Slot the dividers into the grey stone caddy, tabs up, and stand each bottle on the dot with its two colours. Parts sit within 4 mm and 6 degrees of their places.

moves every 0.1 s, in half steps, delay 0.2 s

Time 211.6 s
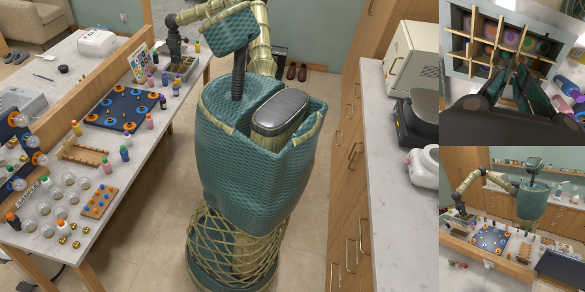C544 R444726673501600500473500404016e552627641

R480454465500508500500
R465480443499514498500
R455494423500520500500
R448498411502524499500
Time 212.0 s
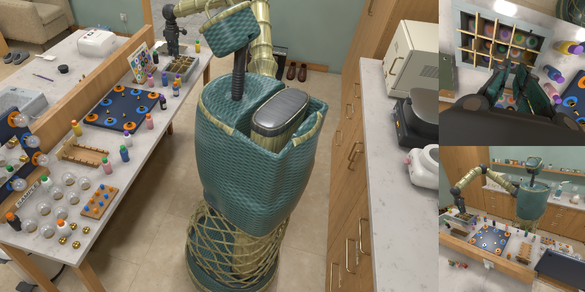C544 R440716666500600499467500406016e551622638

R444498404500526500500
R442500401500526500500
R443500402500524500500e437464463
R442500401498524501500e434464458
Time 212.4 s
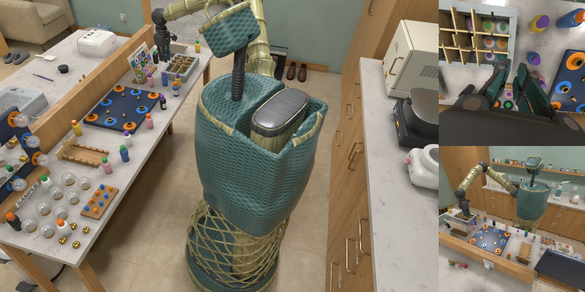C544 R429716646501600500450501413016e539615631

R441498399498526501500
R442498401500526500500
R443500402500524500500
R443500402498524501500
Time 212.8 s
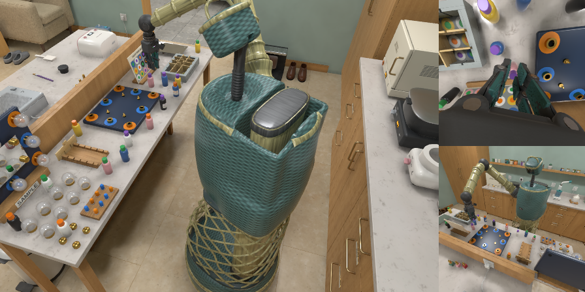C544 R416716625501600500435501424016e525607622

R443500402498526501500
R443498402498526501500
R442498401500524500500e430478438
R443500402500524500500e431480432
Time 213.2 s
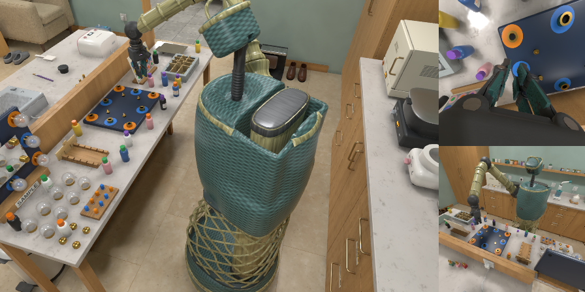C544 R404716604501600500422500438016e510602611

R443500402498526501500e434484432
R443500402498526501500e437488433
R443498402500524500500e440502450
R443500402500524500500e443512463
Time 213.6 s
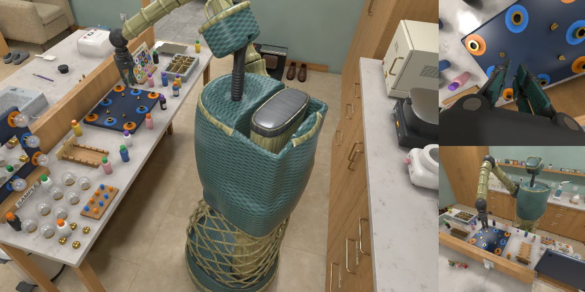C544 R392716583501600500411500454016e495599596

R443500402500526503500e444512458
R443500402500526503500e445518462
R445500401500524500500e444520455
R444500404500524500500e442522456
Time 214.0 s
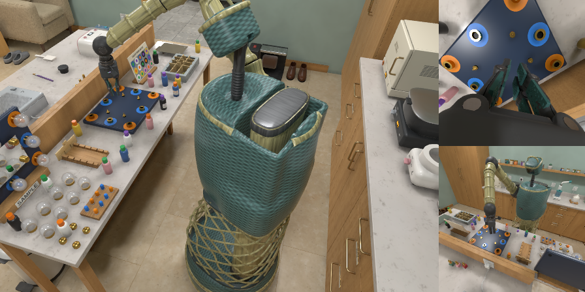C544 R379716562500600500404500471016e483602587

R444500404498526501500e444526458
R443498402498526501500e445524449
R443500402500526500500e443532453
R443500402500524500500e442544465
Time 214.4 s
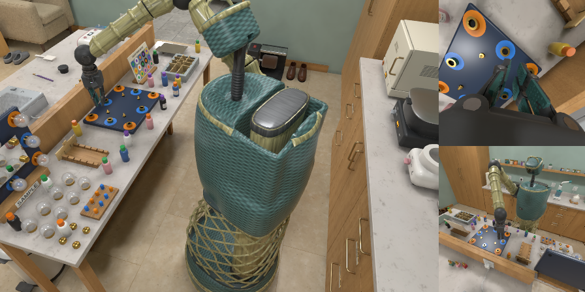C544 R367716541501600500401501490016e470607576

R443500405500524503500e444548465
R444500404500526503500e444556468
R447500404498526501500e441564470
R447502410500524500500e447556458
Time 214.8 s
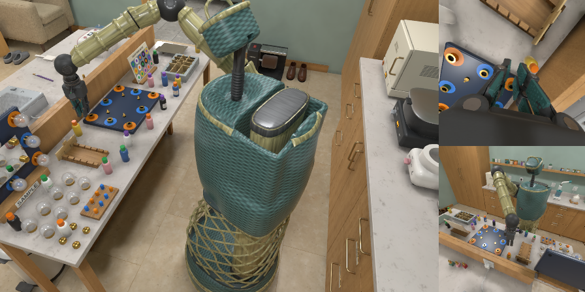C544 R355716520500600500400500509016e458617568

R453510425500520500500e452556462
R465524436500514503500e460550468
R477536457500510503500
R486540476498506501500
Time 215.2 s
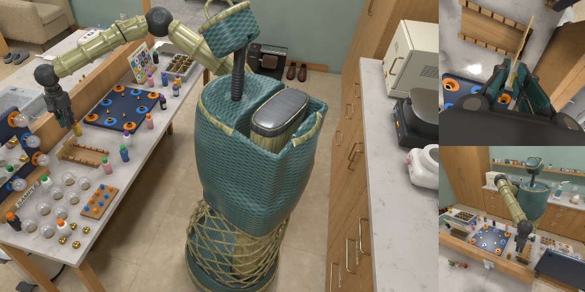C544 R345718503501600500403500524016e447629560

R493530488500504500500
R499516496
R500504500
hold
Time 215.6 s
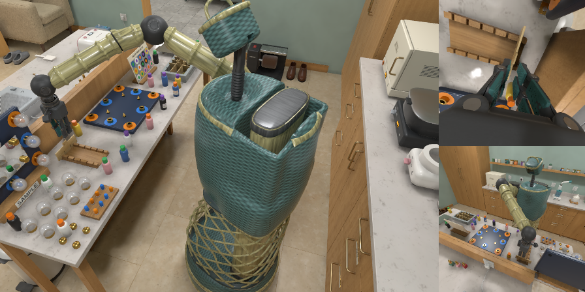C544 R343725500501600501404500527016e444633556

hold
hold
hold
hold
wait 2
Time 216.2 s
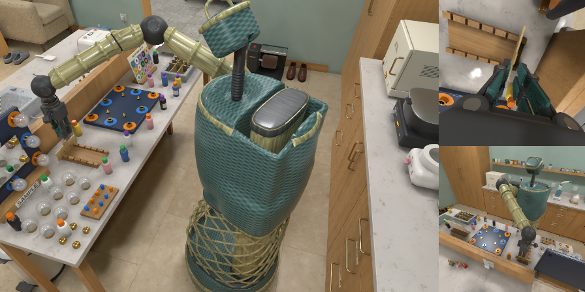C544 R343725500500600500404500527016e444633556

R500516500
R498534501498500501500
R498550501
R500556503
R502548499
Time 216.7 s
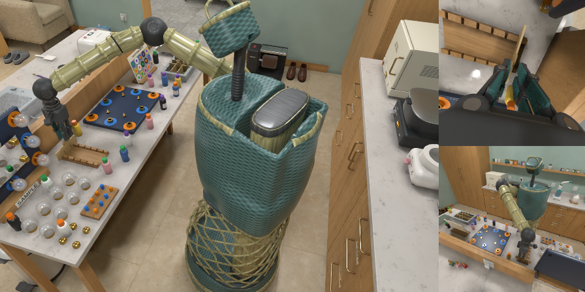C544 R343731500500600500404500527016e442636557

R502532499
R502514499
R500504500
hold
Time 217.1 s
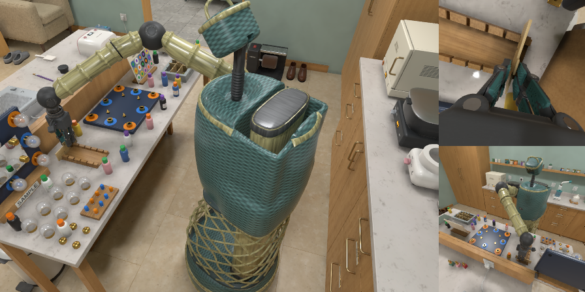C544 R343739500500600500404500527016e441640557

hold
R500500500500500500484
hold
hold
hold
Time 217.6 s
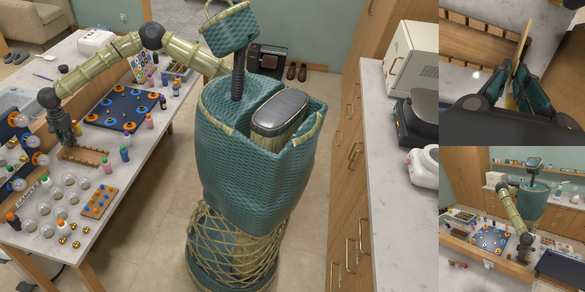C544 R343739500500600500404500527003e441640557

R502496499
R502478499
R500456500
R500432500
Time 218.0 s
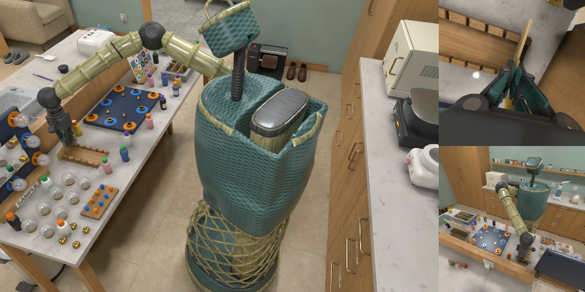C544 R343737500500600500404500527003e441639557

R502416503
R507408512500496500500
R515410522500492500500
R528424545499488498500
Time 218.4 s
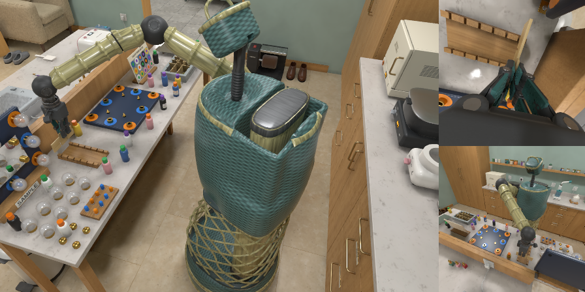C544 R343720501499600500403499526003e445631558

R539444566499482498500
R550472586499478498500
R557492595499474498500
R560500598500474497500
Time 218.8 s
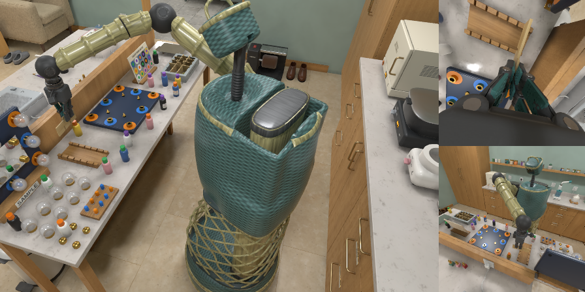C544 R351708514499600499401499514003e454623571

R558500597500474497500
R558498597500472497500
R560500598499472498500
R558500599500474500500
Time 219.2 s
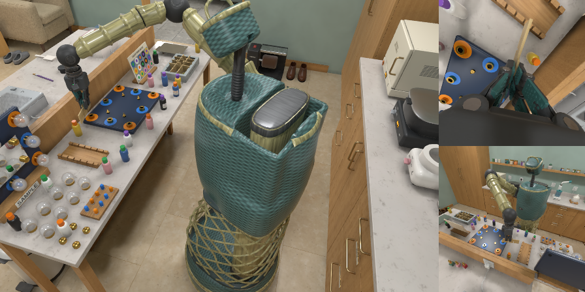C544 R364708535501600499400500493003e467621591

R559500601500474500500
R557500598500472497500
R558500597500472497500
R558500597500474497500
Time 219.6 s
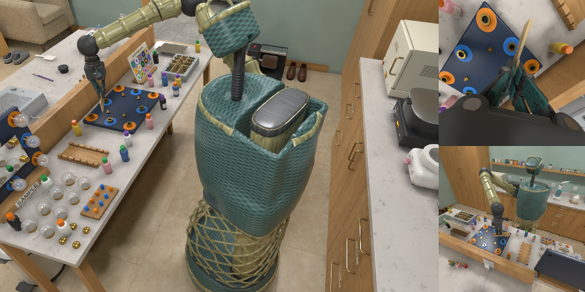C544 R377708556501600498404500474003e481622608

R560498598499474498500
R558500599499472498500
R557500598500472500500
R558500597500474500500
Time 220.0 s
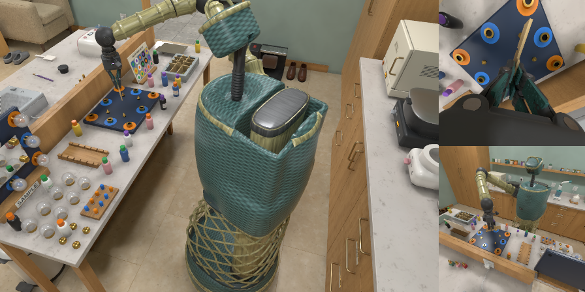C544 R389708577502600498411500455003e497625623

R558498597502474499500
R558500597500474497500
R558500597500474497500
R558500597499472498500
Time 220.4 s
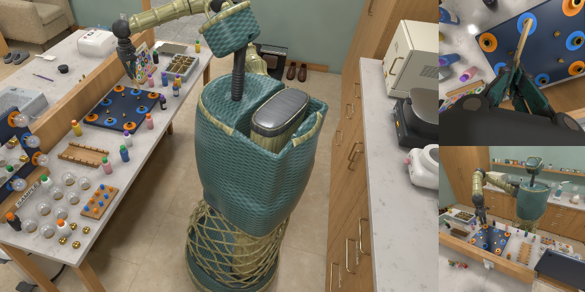C544 R402708598502600498422500438003e514630634

R558498597500472500500
R560500598502474499500
R558500597502474499500e570532531
R557498595499472498500
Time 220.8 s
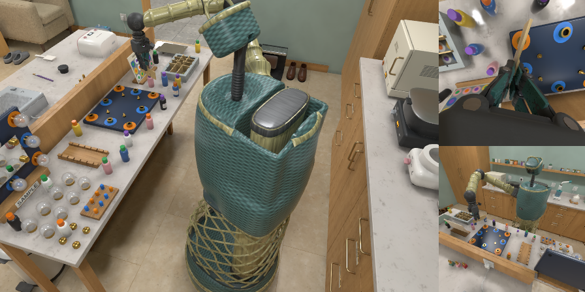C544 R415708619503600498436500423003e530635642

R557500598499472498500
R557500598502474499500
R557500595502474499500
R555498589500474500500
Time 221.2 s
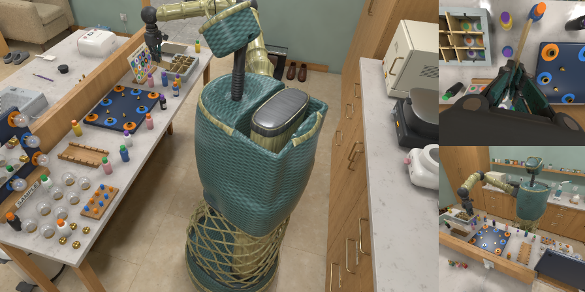C544 R427708641504600498453500412003e545642647

R551502584500476500500
R542516569502482499500
R531530552502486499500
R518546532502490499500
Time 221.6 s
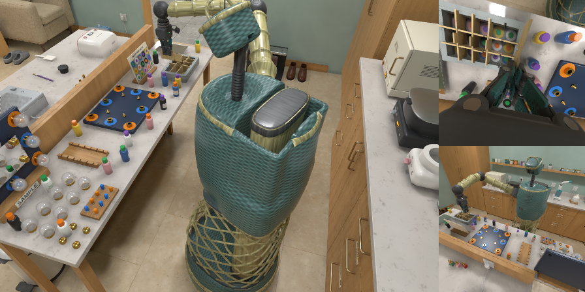C544 R438710659504600498469499405003e555646649

R511554517
R505550506500498500500e502526509
R501536502
R499520496
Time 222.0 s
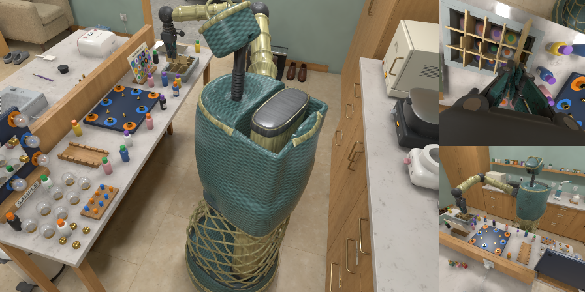C544 R441720664505600499473500404003e557651651

hold
hold
R500498500
hold
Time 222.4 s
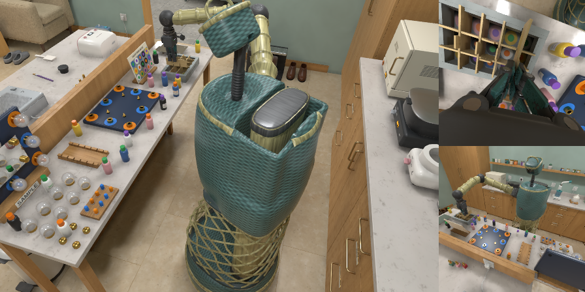C544 R441723663505600499473500404003e557653652

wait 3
R499500498
hold
R498502497
R496506495
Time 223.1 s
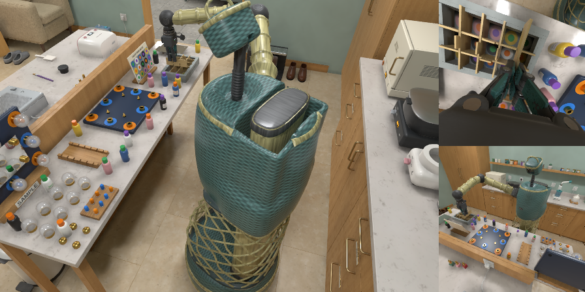C544 R441723664504600498473500404003e557653652

R496512495502500499500
R498516497
R499518498
R500518500
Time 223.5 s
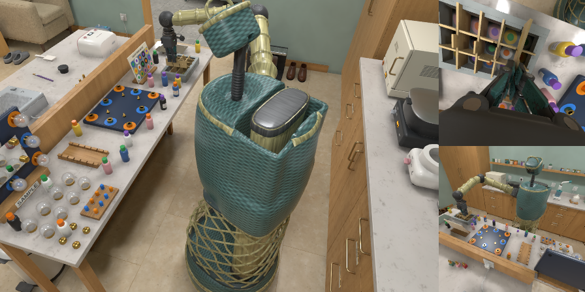C544 R440725663505600499473500404003e556653652

R498514501
R497508500
R496506498
R499508498
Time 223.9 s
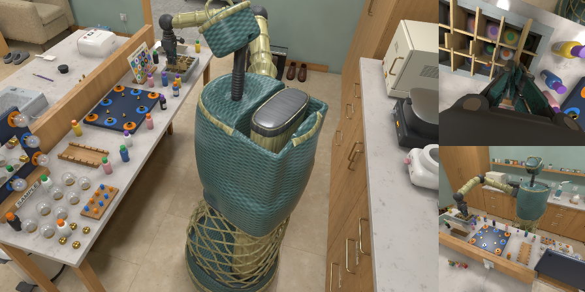C544 R440728663505600499473500404003e556654652

R499508498
hold
hold
hold
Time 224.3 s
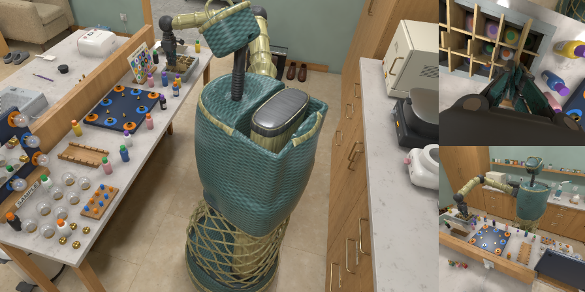C544 R440730663505600499473500404003e555655652

hold
R502502499501500507500
R504504499501500512500
R504512499
R502520499
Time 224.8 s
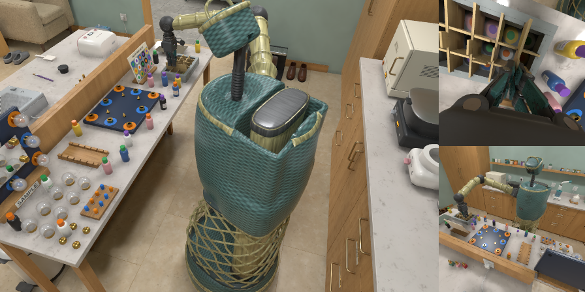C544 R440731663501600500473500404003e559656652

R499524498
R499524498
R502518499
R503512500
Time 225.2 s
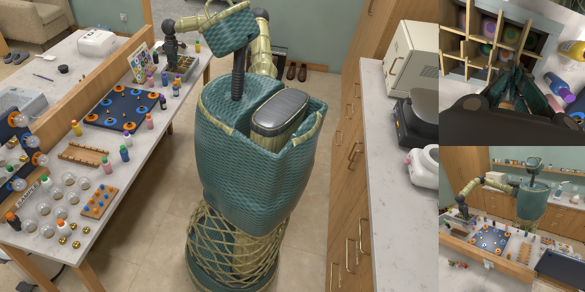C544 R440735663500600500473500404003e559657653

R500504500
hold
R499500498
R499500498
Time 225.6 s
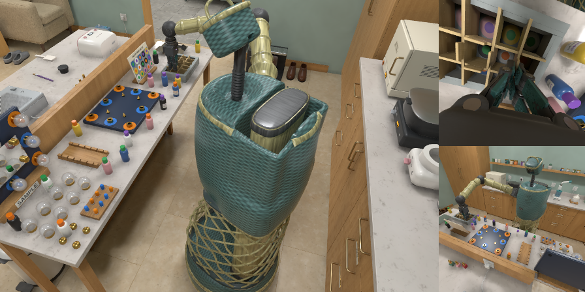C544 R441737663500600500473500404003e559658653

hold
hold
R499500498500500500524
hold
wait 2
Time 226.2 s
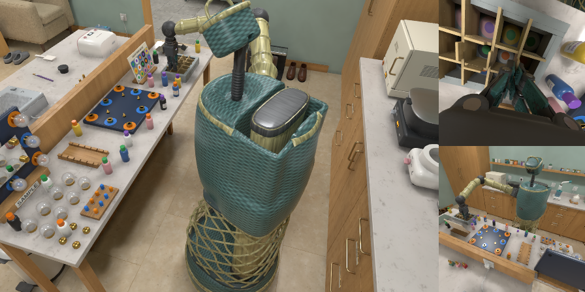C544 R441737663501600500473500404013e558658653

R499486498
R499464498
R499440498
R500422497
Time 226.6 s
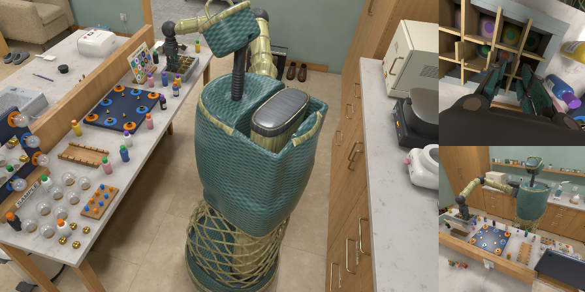C544 R440735663500600499473500404030e559657653

R500420497500498500500
R501432494500494500500e506484495
R503456490500488500500
R506482485500480500500
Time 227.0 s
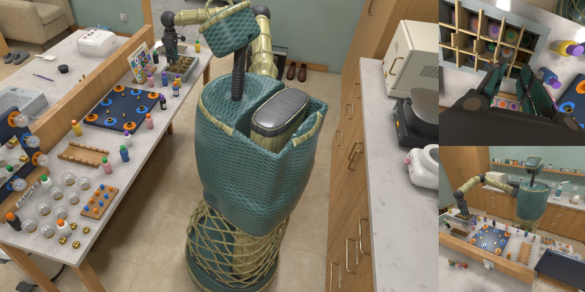C544 R441720663500600500474500403030e560651651

R507496479500472500500
R507498477500468500500
R507498474500464500500
R509500473500464500500
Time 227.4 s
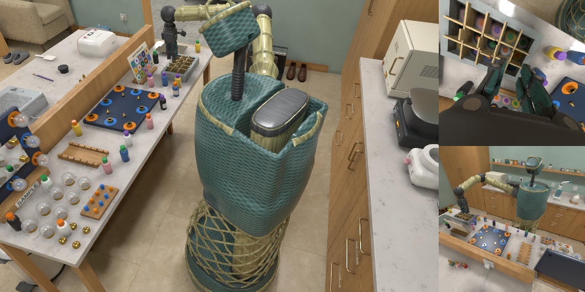C544 R442716660500600500491500400030e562651651

R507500474500464500500
R507500474500464500500
R507498474500464500500
R509498473500464500500
